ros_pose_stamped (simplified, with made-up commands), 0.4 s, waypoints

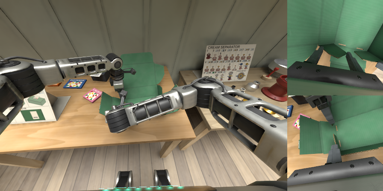R 379 102 88, 60 16 -78, 14 -99 -9, 0. L 525 120 81, 3 0 -100, -99 -14 -3, 74. Base. Head -2 48. Camera 117 -2 510, 66 -2 -75, -3 -100 0
right_pose: {position: {x: 0.3787, y: 0.1022, z: 0.0882}, orientation: {x: -0.942, y: -0.053, z: -0.324, w: 0.067}}
right_gripper: {position: 0.0000}
left_pose: {position: {x: 0.5249, y: 0.1195, z: 0.0812}, orientation: {x: -0.755, y: 0.656, z: -0.009, w: 0.010}}
left_gripper: {position: 0.0741}
base: {forward: 0.0000, left: 0.0000, turn_left: 0.000}
head: {pan: -0.029, tilt: 0.846}

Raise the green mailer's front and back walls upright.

right_pose: {position: {x: 0.3927, y: 0.0999, z: 0.0793}, orientation: {x: -0.943, y: -0.052, z: -0.321, w: 0.062}}
left_pose: {position: {x: 0.5205, y: 0.1188, z: 0.0773}, orientation: {x: -0.755, y: 0.656, z: 0.001, w: 0.001}}
left_gripper: {position: 0.0718}
base: {forward: -0.0001, left: -0.0001, turn_left: 0.000}
head: {pan: -0.031, tilt: 0.845}
